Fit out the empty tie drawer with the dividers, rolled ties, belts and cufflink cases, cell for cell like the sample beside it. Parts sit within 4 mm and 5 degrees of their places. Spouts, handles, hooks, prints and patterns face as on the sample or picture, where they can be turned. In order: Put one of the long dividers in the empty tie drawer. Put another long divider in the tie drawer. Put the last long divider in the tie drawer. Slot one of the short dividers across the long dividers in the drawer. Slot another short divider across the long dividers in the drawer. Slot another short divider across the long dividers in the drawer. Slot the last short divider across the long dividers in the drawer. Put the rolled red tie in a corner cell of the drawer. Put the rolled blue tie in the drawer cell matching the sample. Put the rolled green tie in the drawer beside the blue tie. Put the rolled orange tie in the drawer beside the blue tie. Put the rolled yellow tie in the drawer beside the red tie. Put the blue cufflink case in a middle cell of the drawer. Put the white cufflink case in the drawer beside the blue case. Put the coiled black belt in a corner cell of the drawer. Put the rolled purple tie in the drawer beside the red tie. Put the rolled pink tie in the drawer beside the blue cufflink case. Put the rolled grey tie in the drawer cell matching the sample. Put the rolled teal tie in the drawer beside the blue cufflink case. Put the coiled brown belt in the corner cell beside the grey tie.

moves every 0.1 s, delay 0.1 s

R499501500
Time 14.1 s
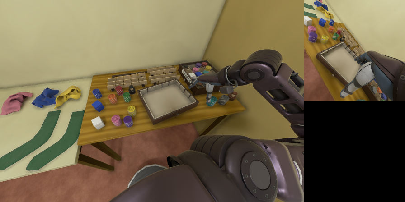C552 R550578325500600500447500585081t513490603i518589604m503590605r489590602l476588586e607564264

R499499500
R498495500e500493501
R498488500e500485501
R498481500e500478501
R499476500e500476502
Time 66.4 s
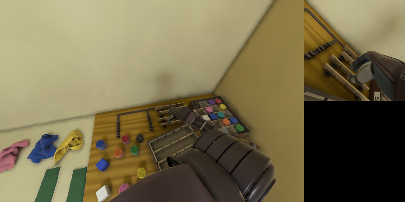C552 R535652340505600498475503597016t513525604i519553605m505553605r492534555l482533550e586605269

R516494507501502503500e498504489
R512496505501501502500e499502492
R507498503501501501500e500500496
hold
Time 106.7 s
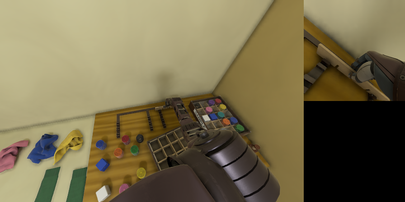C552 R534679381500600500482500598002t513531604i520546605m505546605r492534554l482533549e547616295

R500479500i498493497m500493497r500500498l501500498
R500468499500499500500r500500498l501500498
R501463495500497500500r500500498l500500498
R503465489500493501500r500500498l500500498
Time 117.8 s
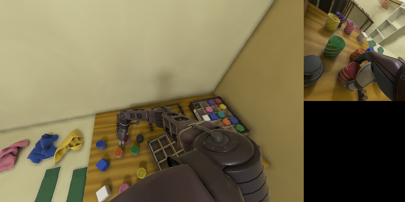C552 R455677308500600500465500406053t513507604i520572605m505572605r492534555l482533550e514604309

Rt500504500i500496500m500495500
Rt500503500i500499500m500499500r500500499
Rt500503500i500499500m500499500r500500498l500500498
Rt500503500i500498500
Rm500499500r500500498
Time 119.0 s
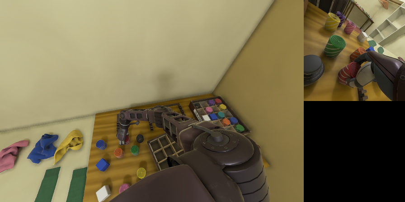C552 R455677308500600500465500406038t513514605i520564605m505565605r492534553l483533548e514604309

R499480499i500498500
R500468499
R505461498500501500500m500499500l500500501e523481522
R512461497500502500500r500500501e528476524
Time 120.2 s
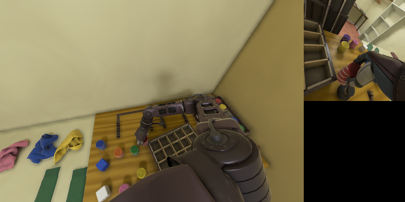C552 R490657301500600501449501414036t513514605i520563605m505564605r492534554l482533549e557591317

R539503491500506499500
R528503493500504500500r500500501l500500501
R517502496
hold
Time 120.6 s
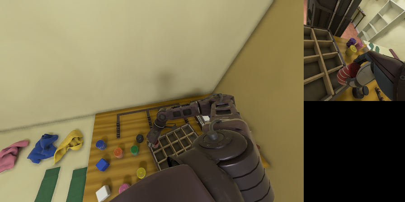C552 R505658298500600501443500418036t513515605i520563605m505564605r492534554l482533549e572585312

hold
hold
hold
hold
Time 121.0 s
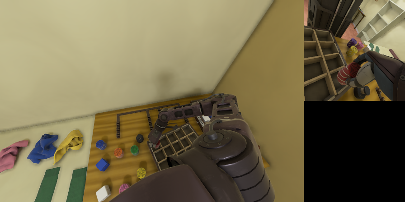C552 R506658298500600500443500418036t513515605i520563605m505564605r492534555l482533550e574584311

R501506499500501500500
R502512499
R502521499
R501526500
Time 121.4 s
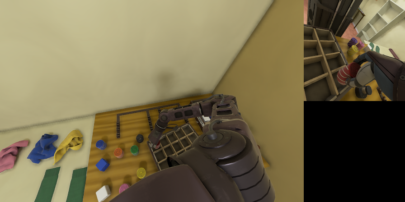C552 R507661298500600500442500418036t513515605i520563605m505564605r492534555l482533550e574585311

R500527500
R499524500
R499519499
R499513499
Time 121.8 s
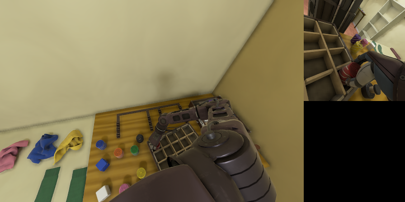C552 R507670298500600500443500418036t513515605i520563605m505564605r492534555l482533550e571590310

R499508499t500499500i500502500m500502500
Rt500494500i500507500m500507500
Rt500490500i500510500m500510500r500500501
Ri500509500m500508500
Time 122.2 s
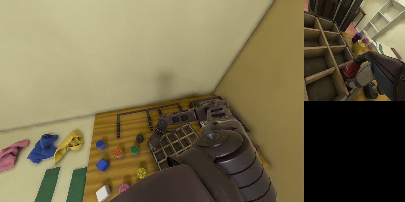C552 R507673298500600500443500418044t512511605i520568606m505568605r492534555l482533550e570592309

Rt500492500m500506500
Rt501492499m500506500
Rt501491499m500507500
Rt501490499m500507501
R500499500t501490500m500507501
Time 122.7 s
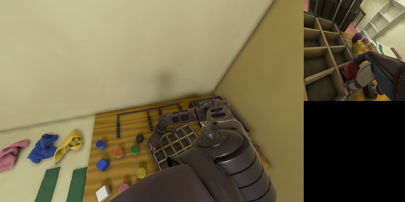C552 R507673298500600500443500418051t512509604i520575606m506571605r492534556l482533550e570592309

R500493500t502489500
R498484500500501500500t501496500
R496476501500502500500t500503500m500498500
R495478501500502499500m500497500e506484506
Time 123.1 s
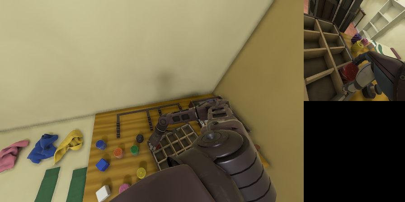C552 R507670298500600500442500418064t513499604i520575606m506578606r492534556l482533550e571590309

R496487501t499504500e500484510
Re496482514
Rt500501500m500499500e494482515
Re493483514
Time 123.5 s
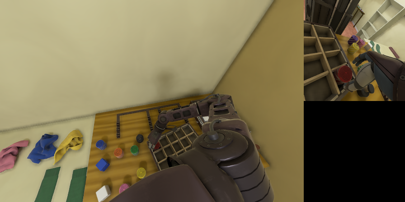C552 R506664299501600500441501420058t512504604i520575606m505575606r492534556l482533550e571585313

Re492484513
Re491483513
R500501500e490483513
R495500503500503500500t500498500i500502500m500502500e490485512
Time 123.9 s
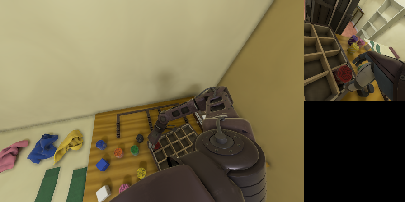C552 R506664298501600500441500420058t513504604i520575606m505575606r492534556l482533550e567579318

R485498509500509500500e491490509
R472497515500517500500
R460499521500525500500
R450501523501531500500
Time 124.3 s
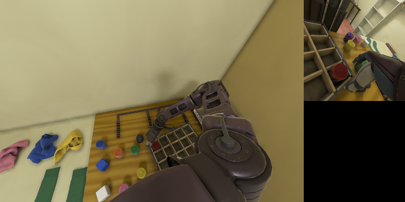C552 R501663302500600500432500427061t512503604i520576606m505576606r492534556l482533550e562576322

R444501522501533500500e472505509
R440501518500535501500e477519500
R437501514500537501500e482536489
R436502510500540501500
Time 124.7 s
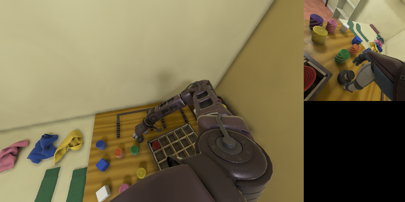C552 R480663310501600500408501461061t512502604i520576606m505576606r492534556l482533550e552580325

R436501507501541500500
R435501502501541500500
R435501497502541500500
R435502491502540500500
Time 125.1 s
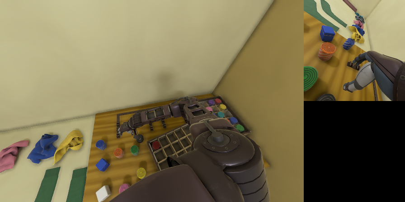C552 R455663313501600499401501514061t512502604i520576606m505576606r492534556l482533550e540599316

R436501485502540500500e434532461
R439501480501538500500e430518463
R444501478501535500500e431509461
R450502478501531500500e435501461
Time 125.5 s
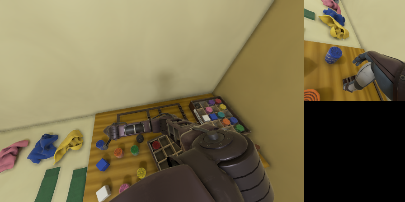C552 R431663308501600499421501561061t512502604i520576606m505576606r492534556l482533550e516611302

R461504480502525500500e446494468
R473506484502517500500e460490478
R485511490501510500500e475492488
R494512496e487495494
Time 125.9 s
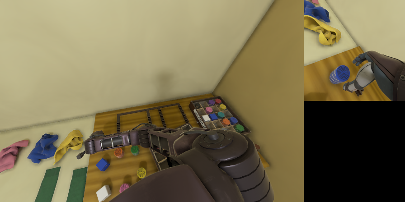C552 R415665301500600500447500585061t512502604i520576606m505576606r492534556l482533550e495610289

Re495498499
R500503499
R500502499500500500500
hold
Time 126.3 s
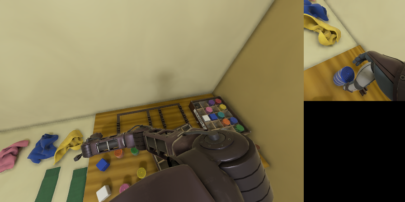C552 R414668300500600500450500586061t512502604i520576606m505576606r492534556l482533550e492609287

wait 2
R500506500
R500513500500501500500e497498501
R500520500e494496500
R500522500t500506500i500495500m500494500e492495499
